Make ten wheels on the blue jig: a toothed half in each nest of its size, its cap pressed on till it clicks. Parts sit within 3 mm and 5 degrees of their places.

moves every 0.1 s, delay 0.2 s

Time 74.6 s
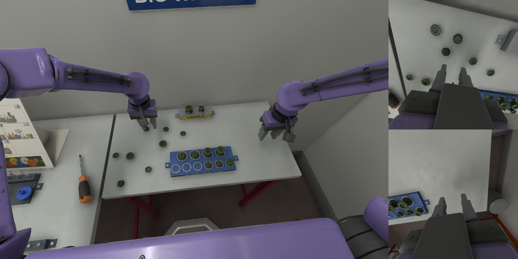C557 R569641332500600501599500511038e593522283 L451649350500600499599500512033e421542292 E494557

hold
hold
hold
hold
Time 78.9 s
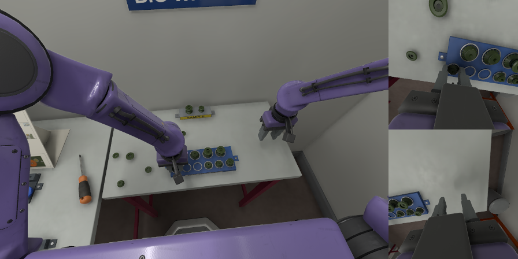C557 R569641332500600500599500511038e592522283 L483656306500600500599500512028e450527284 E494557

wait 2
L497488499
L491477497
L474474493
L455480488500500500506
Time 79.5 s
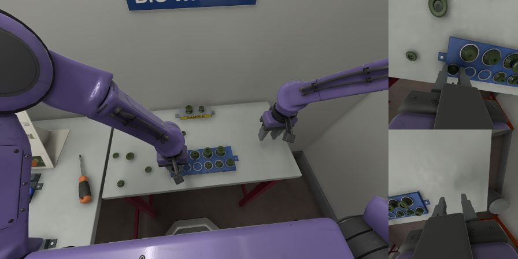C557 R569641332500600500599500511038e592522283 L483654306500600500599500512028e448525282 E494557

L440490484e457483483
L433496482e456486483
L431499482
L431501482
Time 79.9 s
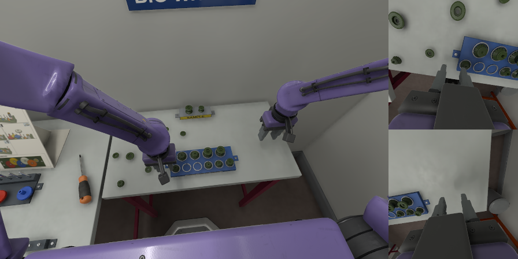C557 R569641332500600500599500511038e592522283 L467648302500600500599500512034e436519277 E494557

L432503482
L434506482
L443510485
L456513488e480504497
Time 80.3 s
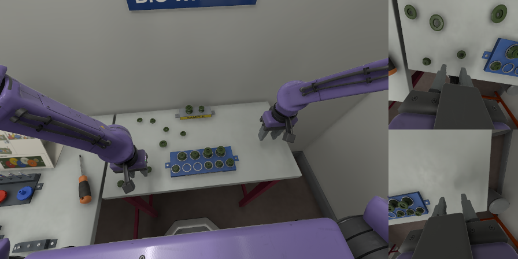C557 R569641332500600500599500511038e592522283 L448648297501600500599499512034e423517271 E494557

L473511493e489505502
Le495503502
hold
hold
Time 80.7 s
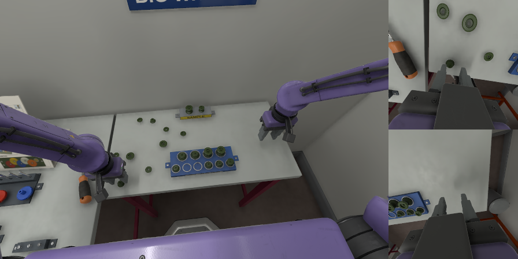C557 R569641332500600500599500511038e593522283 L434652293501600500599499512034e418518270 E494557

hold
hold
L500510500
L500519500
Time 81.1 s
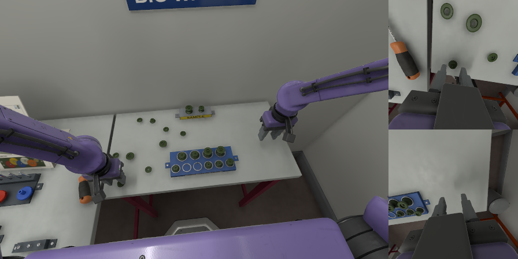C557 R569641332500600500599500511038e592522283 L434652293500600500599500512034e418518270 E494557

L500522500
L500517500
L500509500
L499504500
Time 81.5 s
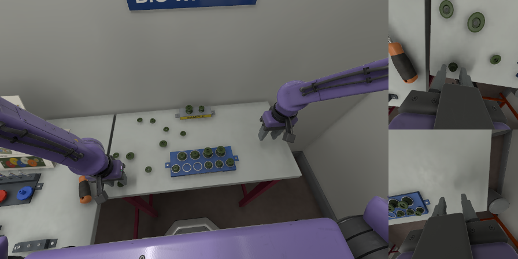C557 R569641332500600501599500511038e592522283 L434657293500600500599500512034e423521277 E494557

hold
L500500500500500500466
hold
hold
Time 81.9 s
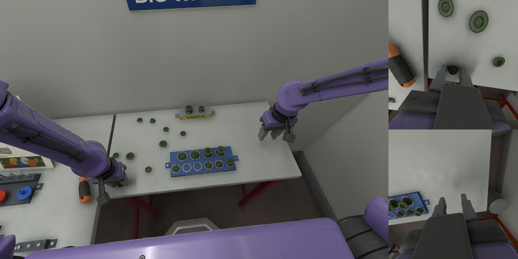C557 R569641332500600501599500511038e592522283 L434659293500600500599500512034e425522278 E494557

hold
hold
hold
L501486500
L505472501
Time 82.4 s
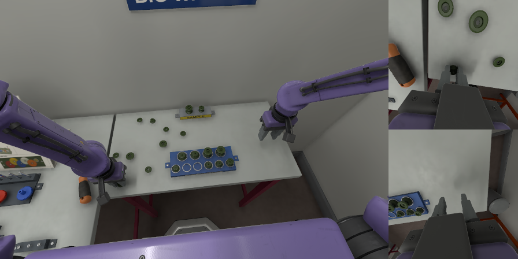C557 R569641332500600501599500511038e592522283 L434659293500600500599500512018e425522278 E494557

L519458504
L535455507
L553465512
L565479515e524496505
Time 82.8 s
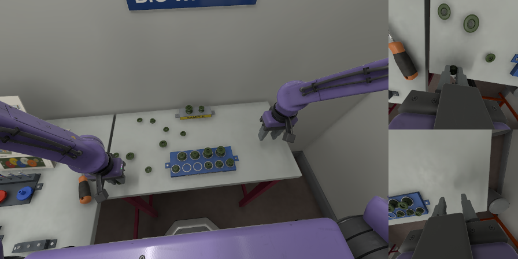C557 R569641332500600501599500511038e593522283 L440647295500600500599500512018e419516268 E494557

L572492517e536504520
L575499517
L576501517
L577503516
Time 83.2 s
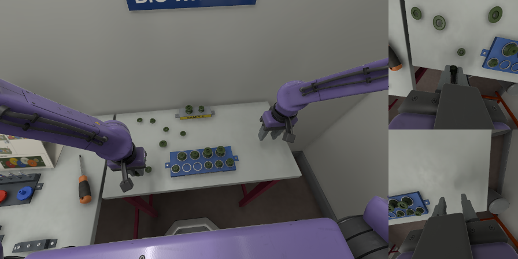C557 R569641332500600500599500511038e592522283 L459643299499600500599501512018e429515271 E494557

L576508516
L573514515e547524523
L560522512
L543525508
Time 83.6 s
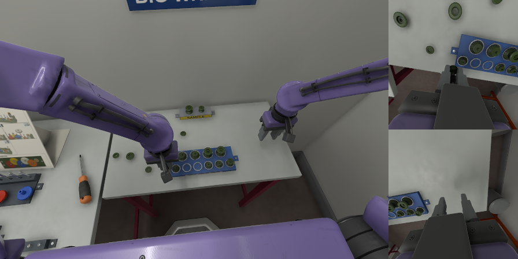C557 R569641332500600501599500511038e592522283 L485646306499600500599501512018e444520278 E494557

L524521504
hold
hold
L501501500
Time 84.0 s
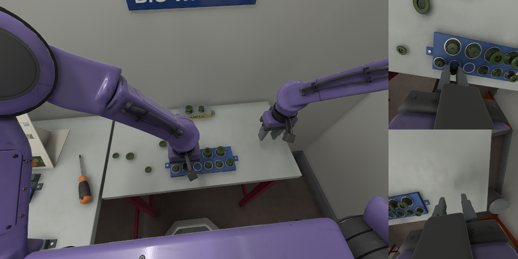C557 R569641332500600501599500511038e592522283 L494651307500600500599500512018e453527283 E494557

hold
hold
L500507501
L500513501
L500514501
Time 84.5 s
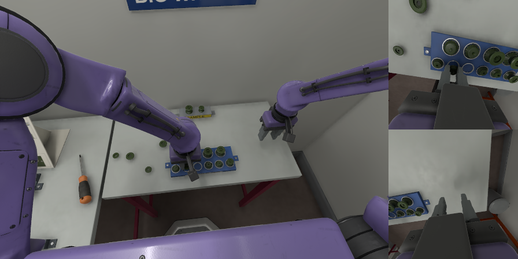C557 R569641332500600500599500511038e592522283 L494652307500600500599500512018e454527283 E494557

L500510501500500500510
hold
hold
hold
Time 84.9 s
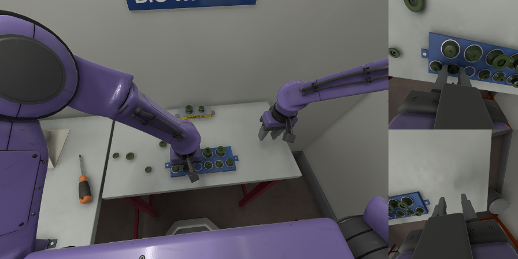C557 R569641332500600500599500511038e592522283 L494656307500600500599500512028e456529284 E494557

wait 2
L500487500
L498476503
L488473518501500500500
L476480534501500500506
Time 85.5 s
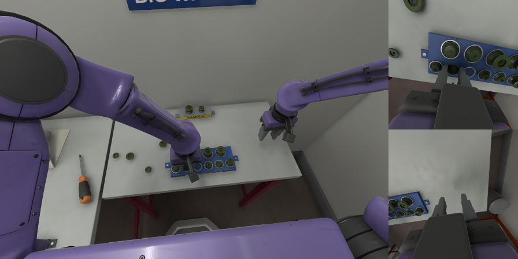C557 R569641332500600500599500511038e592522283 L494654307500600500599500512028e454528283 E494557

L466490547e462508512
L461496554
L460499556
L460500556501500500500
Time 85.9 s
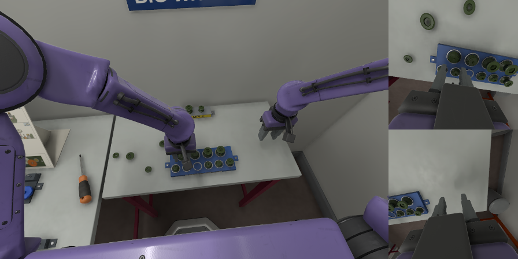C557 R569641332500600501599500511038e592522283 L485647320500600501599500512034e443528286 E494557

L460500555
L461500555
L460501555e475525513
L461501555e477528513
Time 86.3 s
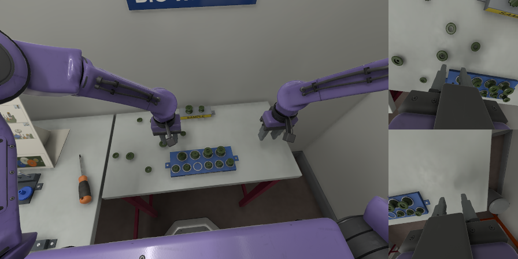C557 R569640332500600501599500511038e592521283 L474647335500600501599500512034e434534290 E494557

L460504555501500500500e480532514
L462507553e486534514
L468511545e492533513
L476514534e498529511
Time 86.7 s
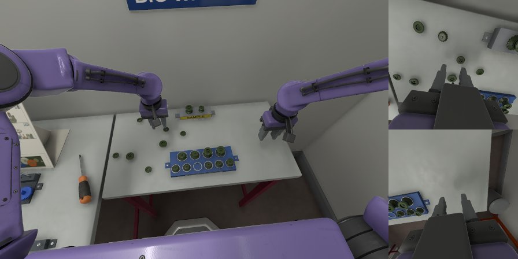C557 R569641332500600501599500511038e592521283 L461648353500600501599499512034e427544294 E494557

L486511521e500520507
Le500510503
hold
L500500500501500501500
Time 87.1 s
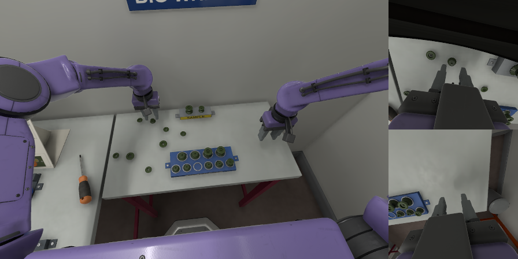C557 R569641332500600500599500511038e592522283 L454652363500600501599499512034e426552297 E494557

hold
hold
hold
L500510500
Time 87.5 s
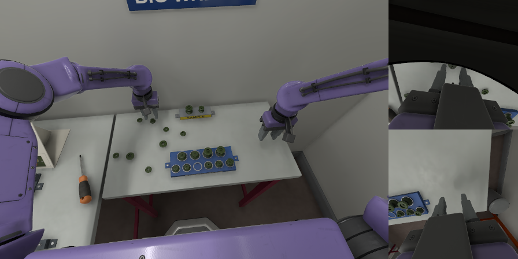C557 R569641332500600501599500511038e592522283 L453652364500600502599500512034e426552297 E494557

L499519500
L499522500
L499517501
L500509500
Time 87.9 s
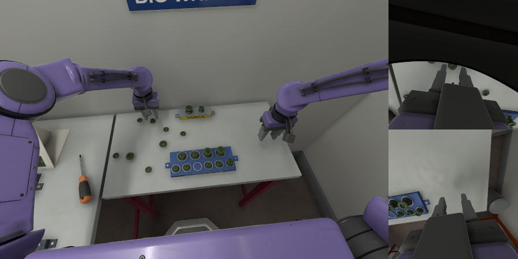C557 R569641332500600501599500511038e592522283 L453656364500600502599500512034e427555298 E494557

L500504500
hold
L500500500500500500466
L500500500
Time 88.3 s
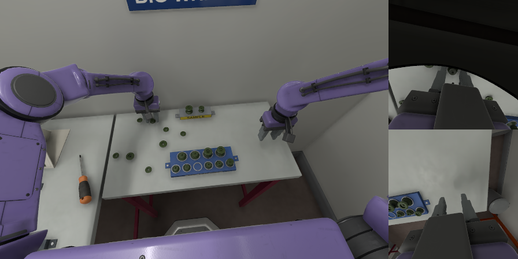C557 R569641332500600501599500511038e592522283 L453659364500600502599500512034e427557299 E494557

hold
hold
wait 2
L501486498
L505472494
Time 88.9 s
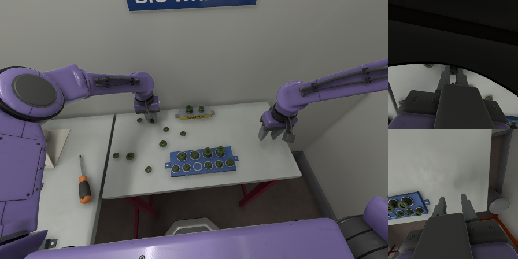C557 R569641332500600500599500511038e592522283 L453659364500600502599500512018e427557299 E494557

L515461483
L527460469e501458484
L538471457e507460484
L546483449
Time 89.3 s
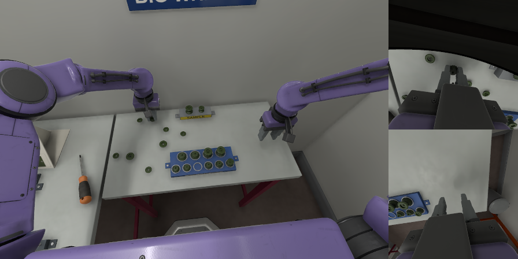C557 R569641332500600500599500511038e593522283 L457650360500600503599500512018e427547296 E494557

L549494445
L551499443
L551500442
L551500442e533478486
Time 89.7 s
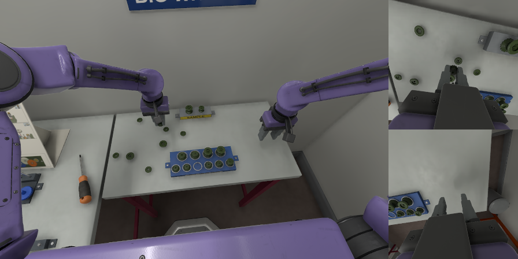C557 R569641332500600500599500511038e592522283 L470645346499600503599500512018e433536291 E494557

L550500443e534481486
L550501443e536484485
L550505444e540488485
L548510446e542493486
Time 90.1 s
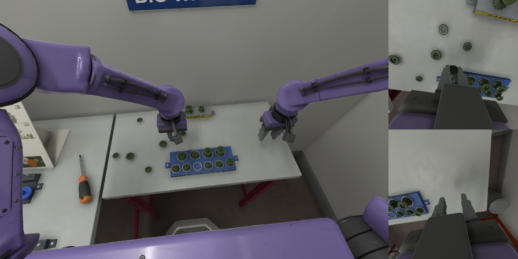C557 R569641332500600500599500511038e592522283 L486645328499600503599500512018e445529287 E494557

L540517455e536502493
L529520466e526508499
L517516481e514509503
L507510491e505506503
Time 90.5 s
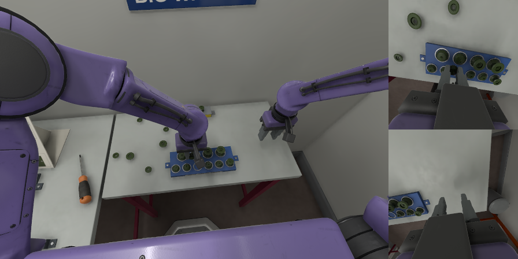C557 R568641332500600501599500511038e592522283 L502649311499600502599501512018e457529284 E494557

L502503497
hold
hold
hold
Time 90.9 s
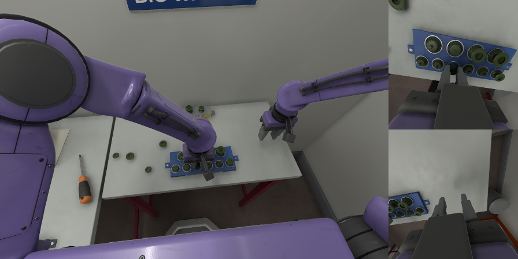C557 R569641332500600500599500511038e592522283 L504652308500600502599500512018e459530284 E494557

L500507501e499506505
L500513502e498511510
L500514501e497513511
L501510501501500500510e496510509
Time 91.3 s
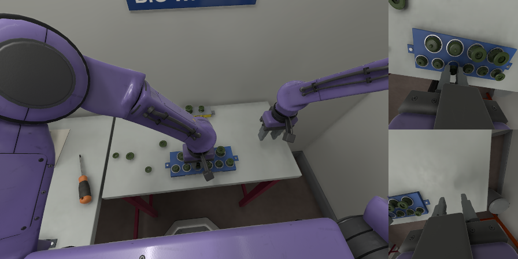C557 R569641332500600501599500511038e592522283 L504652308500600502599500512018e458531285 E494557

Le497506505
hold
hold
hold
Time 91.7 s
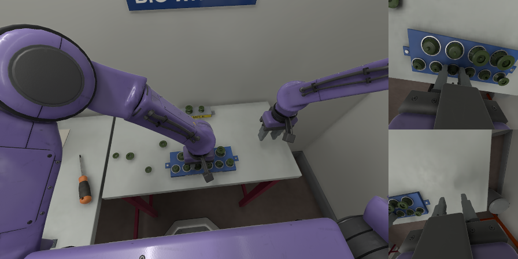C557 R569641332500600500599500511038e592522283 L504656309499600503599500511028e457534287 E494557

hold
L498488505499500499500
L495476512
L488471529
L481475545499500500513
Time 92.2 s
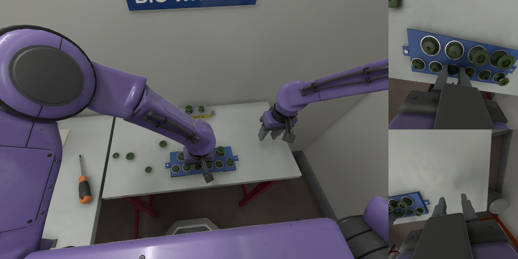C557 R568641332500600500599500511038e592522283 L504653310500600502599500511028e455533287 E494557

L476485558
L474494565498500500500e472524518
L473503567e477531520
L474510564e481536520
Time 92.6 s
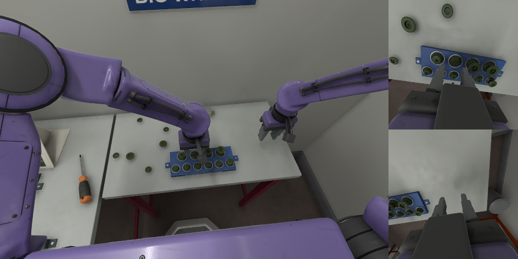C557 R569641332500600501599500511038e592522283 L498647323500600501599500511041e446535291 E494557

L477517553
L483520539
L490516523
hold
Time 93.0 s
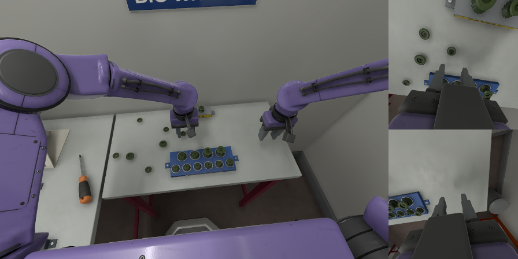C557 R569641332500600501599500511038e592522283 L490650342500600500599500511041e441547296 E494557

hold
hold
hold
hold
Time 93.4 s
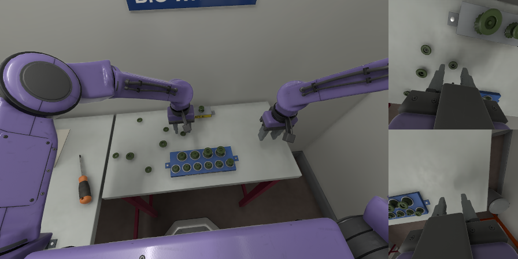C557 R569641332500600501599500511038e592522283 L488653347500600500599500511041e441549298 E494557

L500511500
L500521501
L500524501
L501519501
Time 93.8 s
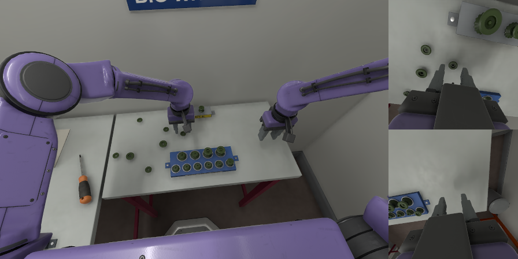C557 R569641332500600501599500511038e592522283 L488654347500600500599500511041e441550298 E494557

L500509501500500500500
L500504499
hold
L500500499500500500460
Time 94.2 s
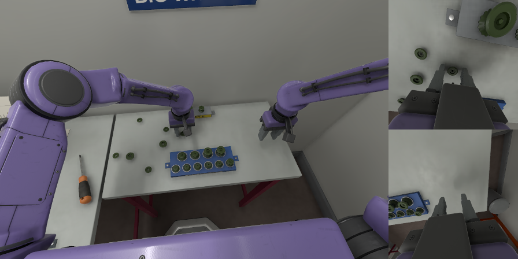C557 R569641332500600500599500511038e592522283 L489660347500600500599500511041e443554299 E494557

L500500500
hold
hold
hold
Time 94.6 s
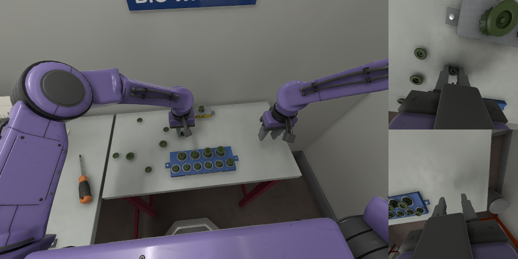C557 R569641332500600500599500511038e592522283 L489660347500600500599500511023e443554299 E494557

hold
L499486497
L499473492
L497462477e486463487
L494463459e483455481
L492473441e484454478
